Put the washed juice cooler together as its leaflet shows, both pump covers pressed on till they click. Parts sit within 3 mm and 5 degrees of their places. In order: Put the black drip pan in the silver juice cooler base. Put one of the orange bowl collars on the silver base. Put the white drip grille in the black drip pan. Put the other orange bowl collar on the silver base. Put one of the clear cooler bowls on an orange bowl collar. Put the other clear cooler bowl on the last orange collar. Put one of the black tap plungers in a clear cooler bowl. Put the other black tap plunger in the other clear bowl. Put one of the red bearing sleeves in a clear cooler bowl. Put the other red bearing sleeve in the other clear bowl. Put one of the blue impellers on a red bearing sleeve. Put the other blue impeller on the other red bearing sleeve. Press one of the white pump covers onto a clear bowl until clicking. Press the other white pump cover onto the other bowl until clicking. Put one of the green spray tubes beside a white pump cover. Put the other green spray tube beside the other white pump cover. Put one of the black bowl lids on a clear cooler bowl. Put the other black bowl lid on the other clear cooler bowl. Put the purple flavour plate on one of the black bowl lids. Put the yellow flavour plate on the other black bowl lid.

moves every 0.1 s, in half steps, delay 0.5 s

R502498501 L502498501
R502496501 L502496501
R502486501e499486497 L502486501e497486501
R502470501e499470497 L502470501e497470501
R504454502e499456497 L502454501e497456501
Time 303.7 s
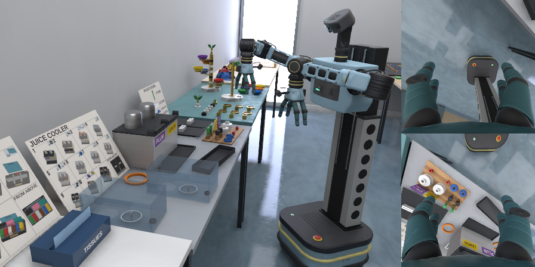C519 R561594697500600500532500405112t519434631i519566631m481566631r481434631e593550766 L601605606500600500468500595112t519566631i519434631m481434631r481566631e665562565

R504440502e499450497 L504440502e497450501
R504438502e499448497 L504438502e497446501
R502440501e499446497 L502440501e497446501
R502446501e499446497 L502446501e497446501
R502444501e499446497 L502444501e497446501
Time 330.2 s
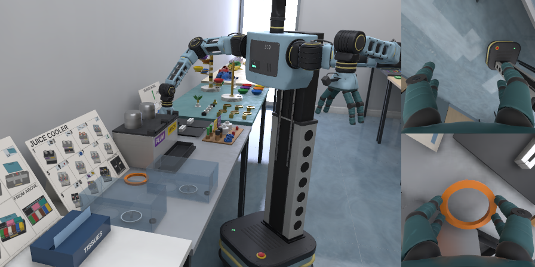C519 R460651706499600500595501531088t519449631i519553632m481552632r481448632e502547745 L610574513500600500451500587112t519566631i519434631m481434631r481566631e669534560

R461370436501534498500
R449384415501542498500e436470444 Le499500502
R438408396501552498500
R430434384501558498500t499520501i501467499m501467499r501533499
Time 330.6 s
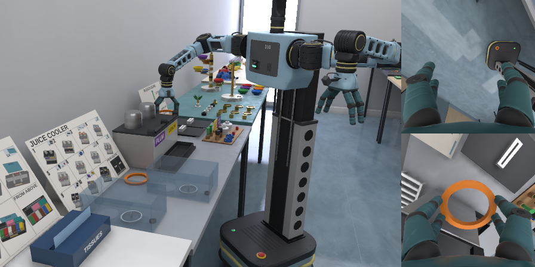C519 R459624706498600500595502531088t519448631i519553632m481552632r481448632e512542754 L610574513500600500451500587112t519566631i519434631m481434631r481566631e669534560

R430470384498560499500
R437498394498556499500
R459524428499538502500
R482536463t500521500i501465498m501466498
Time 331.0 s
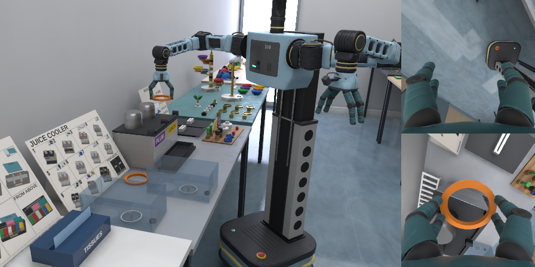C519 R452602694499600500599501511088t519449631i519553632m481552632r481448632e507539751 L610574513500600500451500587112t519566631i519434631m481434631r481566631e669534560

R496530489498506504500m501465498r501534498
R502516501
R501506503
Rt499520501i501466499m501466499r501533499
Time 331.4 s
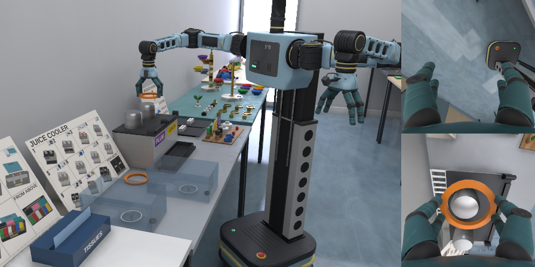C519 R440598675501600500597499477088t519449632i519553632m481552632r481448632e493534733 L610574513500600500451500587112t519566631i519434631m481434631r481566631e669534560

Ri501467499m501467499r501533499
hold
R500508500i501466499r501533499
R498518499t499521500i501465498m501466498
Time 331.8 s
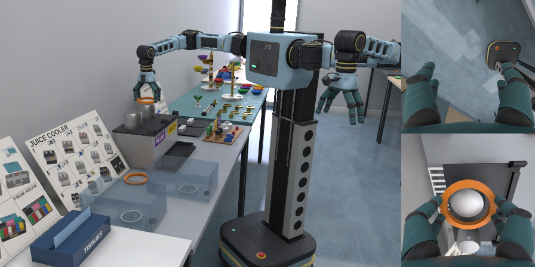C519 R439602672499600500596501472088t519449631i519553632m481552632r481448632e491536728 L610574513500600500451500587112t519566631i519434631m481434631r481566631e669534560

R498530499i501465498m501465498r501534498
R498538499500500500500
R502542501
R502544501i501466499m501466499r501533499
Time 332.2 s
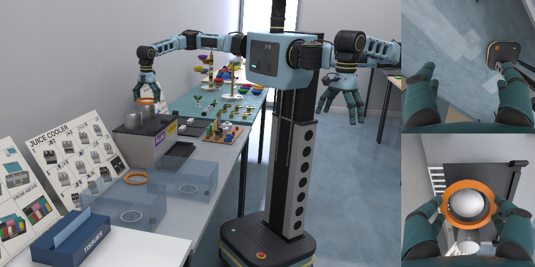C519 R439602672499600500596501472088t519449632i519553632m481552632r481448632e491536728 L610574513500600500451500587112t519566631i519434631m481434631r481566631e669534560

R502542501e493508490
R502544501t500520501i501466499m501467499r501532499
R501542503
R501542503
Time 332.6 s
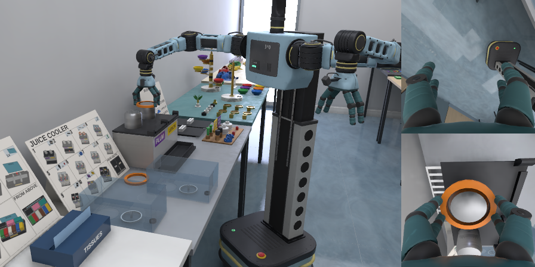C519 R438608671500600500596500472088t519449631i519553632m481552632r481448632e490537726 L610574513500600500451500587112t519566631i519434631m481434631r481566631e669534560

R502536501t499521501i501466499r501533499
R502528501i501465498m501466498r501534498
R502516501
Rt499522500i501464498m501465498r501535498
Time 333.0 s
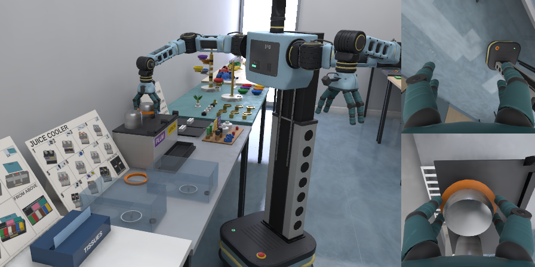C519 R438616671500600500596500472088t519449631i519553632m481552632r481448632e489539725 L610574513500600500451500587112t519566631i519434631m481434631r481566631e669534560

hold
hold
Rt500517501i501473500m501473500r501527500
Rt500506501i500491501m500491501r500509501
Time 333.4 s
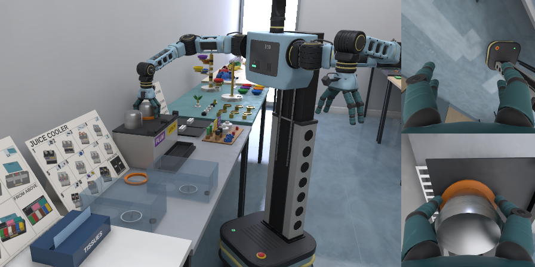C519 R438621671500600500596500472088t519449632i519553632m481552632r481448632e489542724 L610574513500600500451500587112t519566631i519434631m481434631r481566631e669534560

Rt500499500i500501500m500501500r500499500
Rt500497500i500503500m500503500r500497500
Rt500495500i500504500m500504500r500495500
Rt500493500i500506500m500506500r500493500
R501500503i500506500m500506500r500496500
hold
Ri500503499m500503499
Ri500502499r500500499
hold
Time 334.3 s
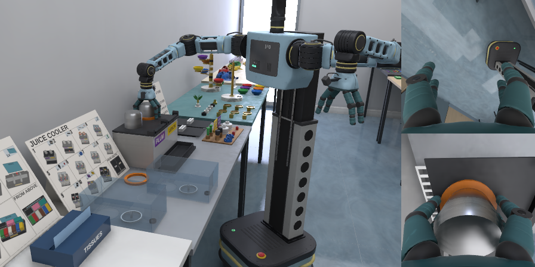C519 R438622671499600500596501472096t519445631i519556632m481556632r481444632e489542723 L610574513500600500451500587112t519566631i519434631m481434631r481566631e669534560

Ri500499500m500499500
Rm500499500
Rt500504501i500493502m500493502r500506502
R502496501t500508502i500488503m500488503r500512503
R502482501t500506501r500510502
R502460501i500494501m500495501r500504501
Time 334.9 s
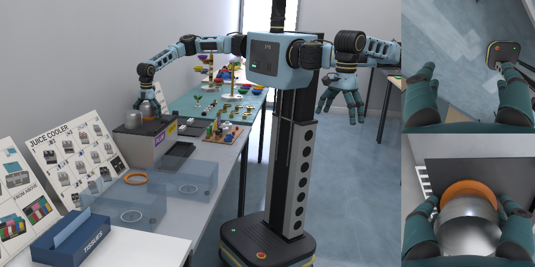C519 R438622671499600500596500472108t519439631i519563631m481562631r481440631e489542723 L610574513500600500451500587112t519566631i519434631m481434631r481566631e669534560

R501424503t500494498i500506498m500507498r500493498
R501394503t500493498i500508497m500508497r500492498
R502394501r500492498
R502430501501500498500t500498500i500503499m500502499r500497499
hold
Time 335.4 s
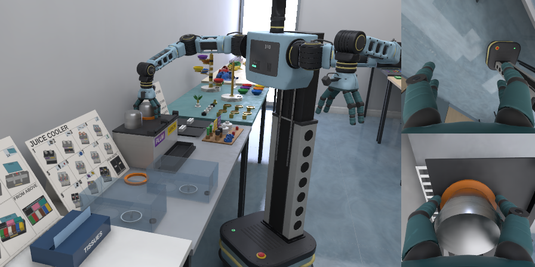C519 R438621671499600500596500472093t519446633i519555633m481554633r481446633e489542724 L610574513500600500451500587112t519566631i519434631m481434631r481566631e669534560

Ri500499500r500501500
hold
hold
R502486501
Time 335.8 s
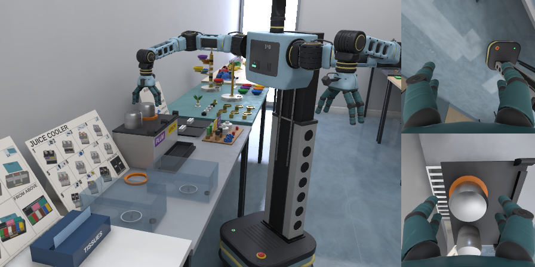C519 R438605671499600499596501472106t519439631i519561631m481561631r481439631e490537727 L610574513500600500451500587112t519566631i519434631m481434631r481566631e669534560

R502472501
R501452503
R501438503
R501440503
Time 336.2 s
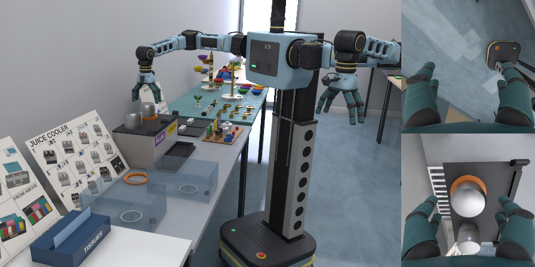C519 R438603671500600500596500471106t519439631i519561631m481561631r481439631e490536727 L610574513500600500451500587112t519566631i519434631m481434631r481566631e669534560

R504452502
R502472501
R502486501
hold
